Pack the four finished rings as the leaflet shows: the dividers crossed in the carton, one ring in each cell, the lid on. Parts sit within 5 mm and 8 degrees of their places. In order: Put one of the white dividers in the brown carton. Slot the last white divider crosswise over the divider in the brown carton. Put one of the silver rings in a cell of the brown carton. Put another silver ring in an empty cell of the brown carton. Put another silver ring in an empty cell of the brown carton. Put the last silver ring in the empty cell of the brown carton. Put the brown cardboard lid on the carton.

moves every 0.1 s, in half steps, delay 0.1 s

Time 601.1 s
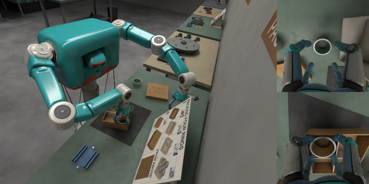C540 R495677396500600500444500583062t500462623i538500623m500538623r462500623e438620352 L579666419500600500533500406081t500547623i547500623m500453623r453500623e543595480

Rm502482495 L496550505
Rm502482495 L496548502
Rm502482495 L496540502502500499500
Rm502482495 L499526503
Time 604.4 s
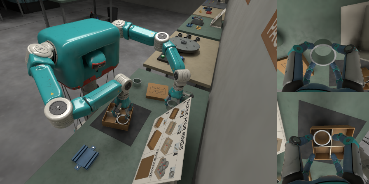C540 R492657393500600500449500586069t500458623i541500623m500541623r459500623e437610347 L567661424500600500520500402062t500539623i538500623m500463623r463500623e550589492

R447462435500536500500 L402490537500536500500i477501493r522501493
R437484425500538500500 L398494534501536502500i477501493r523501493
R434492424500538500500 L399494527501536502500i477501493r523501493
R435494421500538500500 L398494514500538500500i477502493r523502493
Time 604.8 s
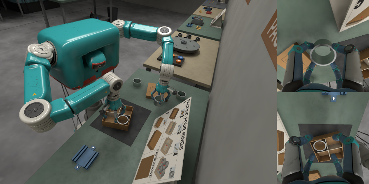C540 R480652378500600500474500597070t500458623i541500623m500541623r459500623e420606338 L546660431500600500494500400062t500539623i538500623m500463623r463500623e552585499

R436496423500538500500 L400494495500538500500i477502493r523502493
R436496423500538500500 L400496474501538502500i477502493r522502493
R436496423500538500500 L403496459501536502500i477502493r522502493
R436494423500536500500 L408494452500536500500i477502493r523502493
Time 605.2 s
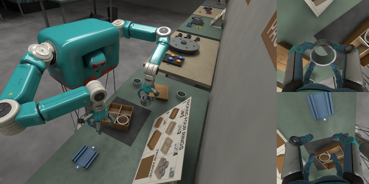C540 R467652361501600500503500600070t500458623i541500623m500542623r459500623e400602334 L525660426500600500466500406062t500539623i538500623m500463623r463500623e549585491

R434494424500536500500 L409492449498536501500i477502493r523502493
R439494428500532500500 L409494449498536501500i477502493r523502493
R444496435500522500500 L409494449500536500500i477502493r522502493
R463496456500512500500 L411494448500538500500i477502493r522502493
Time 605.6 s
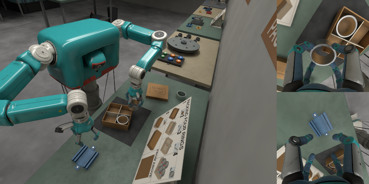C540 R454651345501600500525500597070t500458623i541500623m500542623r459500623e382596334 L506660415500600500442500418062t500539623i538500623m500463623r463500623e540587475

R483496482 L411494448498538501500i477502493r523502493
L410496451498536501500i477502493r523502493
L409500454500536500500i477502493r523502493
L413504461500528500500i477502493r522502493
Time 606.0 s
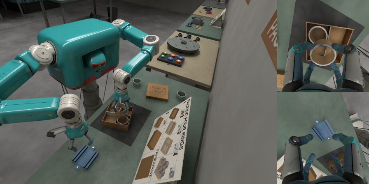C540 R452651343501600500527500596070t500458623i541500623m500542623r459500623e380595334 L487661403500600500422500437062t500539623i538500623m500463623r463500623e526589461

L421510472497516499500i477502493r522502493
L449508485497506499500i477502493r523502493
Li477503493r523503493
Li477503493r523503493
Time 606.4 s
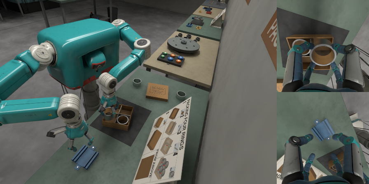C540 R452651343501600500527500596070t500458623i541500623m500542623r459500623e380595334 L476663399500600500417500444062t500539623i538500623m500463623r463500623e517591456

L499494503i477503493r522503493
Li477503493r522503493
L502496504i477503493r523503493
L508498507499500498500i477503493r523503493
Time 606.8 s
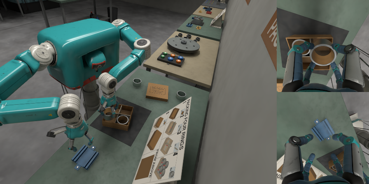C540 R452651343501600500527500596070t500458623i541500623m500542623r459500623e380595334 L476663399500600500418500443062t500539623i538500623m500463623r463500623e517591456

L508502507i477503493r523503493
L505504504i477503493m501521494r522503493
L499508503i477503493r522503493
L498516501i477503493r523503493
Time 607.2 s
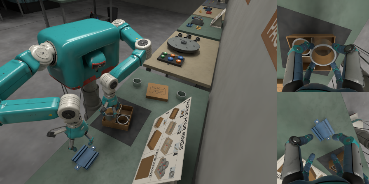C540 R452651343501600500527500596070t500458623i541500623m500542623r459500623e380595334 L478665400501600499418500443062t500539623i538500623m500463623r463500623e518592456

L498524501i477503493m501522494r523503493
L500528500i477503493m501522494r523503493
L500526500i477503493m501522494r522503494
L498522501i477503493r522503494
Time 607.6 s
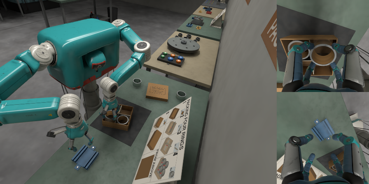C540 R452651343501600500527500596070t500458623i541500623m500542623r459500623e380595334 L478672400501600499418500443062t500538623i538500623m500463623r463500623e517596456

L498518501i477503493r522503494
L498514501i477503493r523503493
L498508501i477504493r523504493
L498502501i477504493m501522494r523504493
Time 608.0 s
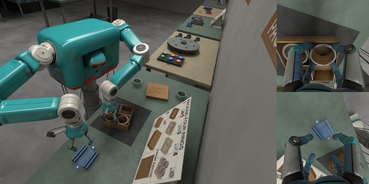C540 R452651343501600500527500596070t500458623i541500623m500542623r459500623e380595334 L478676400501600499417500443062t500538623i538500623m500463623r463500623e516599456

L498498501i477504493m501522494r522504493
Li477504493m501522494r522504493
Li477504493m501522494r522504493
Li477504493m501522494r522504494
L498498501t500485496i479503494m501520494r520503494
Lt500493499i490502498m500509498r509502498
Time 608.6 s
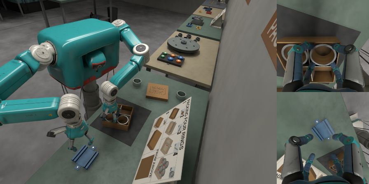C540 R452651343501600500527500596070t500458623i541500623m500542623r459500623e380595334 L478676400501600499417500444062t500539623i538500623m500463623r463500623e516599456

Lt500501500i501500500m500499500r499500500
L498488501
L501472502
L514452509t500501500i501500500m500499500r499500500
